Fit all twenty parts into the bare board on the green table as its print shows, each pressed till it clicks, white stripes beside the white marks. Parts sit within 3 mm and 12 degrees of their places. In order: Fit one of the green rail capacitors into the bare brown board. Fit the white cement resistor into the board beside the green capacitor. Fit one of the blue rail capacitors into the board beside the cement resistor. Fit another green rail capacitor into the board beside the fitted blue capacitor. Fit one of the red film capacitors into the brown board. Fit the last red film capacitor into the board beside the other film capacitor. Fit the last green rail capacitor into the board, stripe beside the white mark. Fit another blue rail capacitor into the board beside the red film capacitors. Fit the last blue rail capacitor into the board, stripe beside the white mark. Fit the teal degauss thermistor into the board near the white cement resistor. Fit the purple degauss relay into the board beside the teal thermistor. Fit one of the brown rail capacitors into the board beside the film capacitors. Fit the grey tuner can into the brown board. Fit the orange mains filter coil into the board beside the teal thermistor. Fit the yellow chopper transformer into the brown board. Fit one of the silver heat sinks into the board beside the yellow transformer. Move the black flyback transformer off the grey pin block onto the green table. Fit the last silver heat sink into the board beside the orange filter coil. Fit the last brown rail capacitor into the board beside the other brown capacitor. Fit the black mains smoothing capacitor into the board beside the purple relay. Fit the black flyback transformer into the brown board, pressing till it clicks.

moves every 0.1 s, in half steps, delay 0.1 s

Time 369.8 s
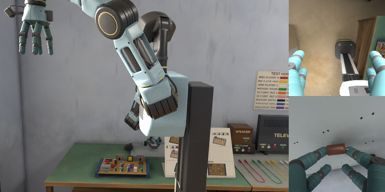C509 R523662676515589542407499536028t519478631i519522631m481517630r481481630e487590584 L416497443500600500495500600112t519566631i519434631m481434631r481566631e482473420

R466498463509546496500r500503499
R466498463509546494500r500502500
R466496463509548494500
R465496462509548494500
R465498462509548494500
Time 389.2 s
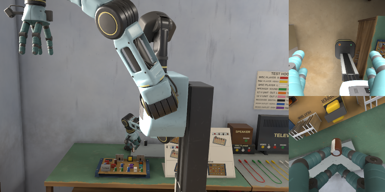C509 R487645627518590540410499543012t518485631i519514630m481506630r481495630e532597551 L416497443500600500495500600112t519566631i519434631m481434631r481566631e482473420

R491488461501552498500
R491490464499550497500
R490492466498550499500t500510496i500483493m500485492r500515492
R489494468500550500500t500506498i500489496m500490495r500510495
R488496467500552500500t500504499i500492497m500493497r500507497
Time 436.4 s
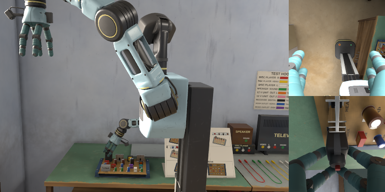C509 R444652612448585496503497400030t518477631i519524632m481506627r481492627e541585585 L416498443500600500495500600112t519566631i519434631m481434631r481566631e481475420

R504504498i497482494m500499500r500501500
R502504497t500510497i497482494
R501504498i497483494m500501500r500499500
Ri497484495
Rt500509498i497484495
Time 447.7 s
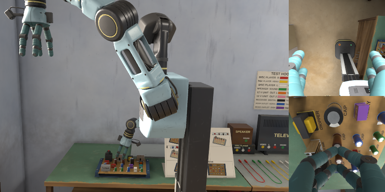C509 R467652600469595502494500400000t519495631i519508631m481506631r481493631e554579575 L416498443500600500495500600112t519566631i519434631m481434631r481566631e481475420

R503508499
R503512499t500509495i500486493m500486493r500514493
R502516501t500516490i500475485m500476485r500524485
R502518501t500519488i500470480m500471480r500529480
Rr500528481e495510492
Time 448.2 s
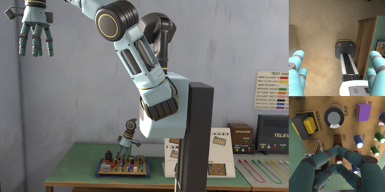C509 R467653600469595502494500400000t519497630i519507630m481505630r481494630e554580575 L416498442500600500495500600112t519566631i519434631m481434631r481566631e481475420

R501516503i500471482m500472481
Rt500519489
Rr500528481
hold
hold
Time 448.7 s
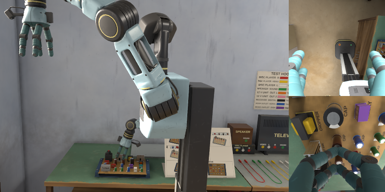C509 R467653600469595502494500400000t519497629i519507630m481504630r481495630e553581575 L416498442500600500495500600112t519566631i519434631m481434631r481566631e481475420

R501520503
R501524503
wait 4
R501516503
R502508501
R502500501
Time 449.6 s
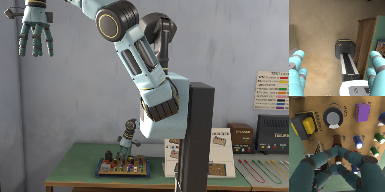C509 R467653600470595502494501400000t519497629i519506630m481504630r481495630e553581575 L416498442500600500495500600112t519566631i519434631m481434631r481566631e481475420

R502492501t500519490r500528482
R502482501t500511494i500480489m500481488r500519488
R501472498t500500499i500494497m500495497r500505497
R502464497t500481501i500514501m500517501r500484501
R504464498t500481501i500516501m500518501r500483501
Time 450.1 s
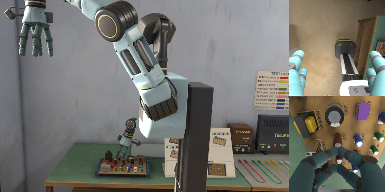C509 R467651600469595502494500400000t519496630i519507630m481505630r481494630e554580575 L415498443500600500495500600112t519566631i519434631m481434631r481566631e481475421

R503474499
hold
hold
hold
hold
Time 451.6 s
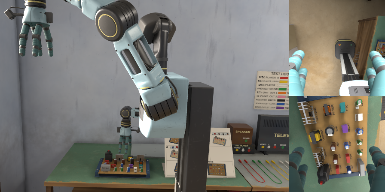C509 R475636596501600500488500401112t519434631i519566631m481566631r481434631e550578583 L416498443500600500495500600112t519566631i519434631m481434631r481566631e481475420

R542482477495508466500
R539488479496508472500
R532492482496506479500
R525496487496504483500
R515496491
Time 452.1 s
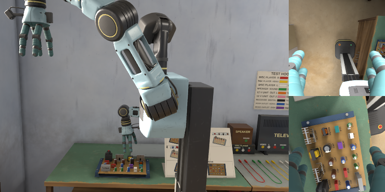C509 R483633592521598497483500402112t519434631i519566631m481566631r481434631e548578587 L416498443500600500495500600112t519566631i519434631m481434631r481566631e481475420

hold
hold
hold
hold
hold
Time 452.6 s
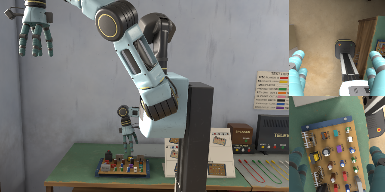C509 R484633591524597495482500402112t519434631i519566631m481566631r481434631e547578587 L416498443500600500495500600112t519566631i519434631m481434631r481566631e481475420

hold
hold
hold
hold
hold
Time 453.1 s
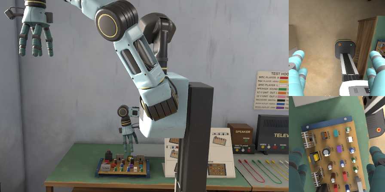C509 R484633591524597495482500402112t519434631i519566631m481566631r481434631e547578587 L416498443500600500495500600112t519566631i519434631m481434631r481566631e481475420

done
